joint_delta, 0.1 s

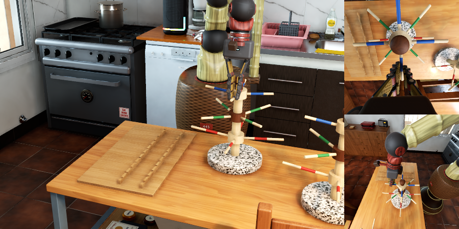R joints -16 16 22 74 -4 59 -156, 688 165 295, 16 -2 -99, 11 99 -1, 8. Torso joints 177. Base. Camera 2093 287 795, -90 -21 -38, -23 97 0

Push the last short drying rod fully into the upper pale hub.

R499499500501499500501512 B500500500
